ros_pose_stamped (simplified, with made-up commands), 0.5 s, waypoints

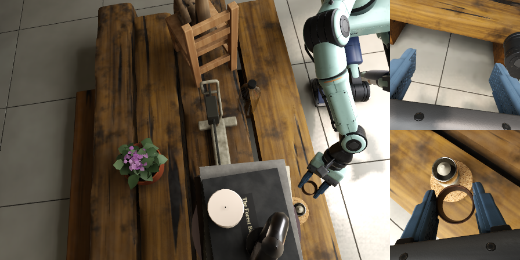R 530 -385 137, 44 -43 -79, -70 -71 0, 45. L 356 70 162, 5 -91 -42, -100 -5 0, 94. Camera 651 -656 1100, -36 -8 -93, 10 99 -12
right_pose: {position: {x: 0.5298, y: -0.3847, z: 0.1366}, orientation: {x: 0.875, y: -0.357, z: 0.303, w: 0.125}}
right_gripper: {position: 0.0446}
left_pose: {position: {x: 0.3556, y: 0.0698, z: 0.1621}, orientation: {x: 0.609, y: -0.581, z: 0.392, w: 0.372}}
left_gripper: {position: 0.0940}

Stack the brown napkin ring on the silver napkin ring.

right_pose: {position: {x: 0.5887, y: -0.4201, z: 0.1231}, orientation: {x: 0.874, y: -0.356, z: 0.305, w: 0.125}}
right_gripper: {position: 0.0348}
